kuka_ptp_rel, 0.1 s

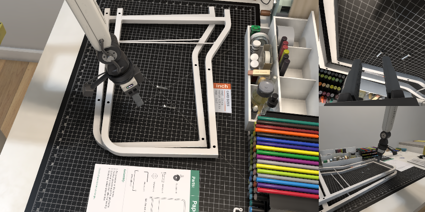R joints 0 45 120 -24 -1 -9, 529 0 110, 29 1 -96, -52 84 -15, 30. Camera 670 -578 913, -8 57 -82, 99 13 -1

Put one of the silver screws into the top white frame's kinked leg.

PTP_REL {A1 -1.49, A2 2.87, A3 -1.79, A4 6.20, A5 -3.14, A6 1.91}
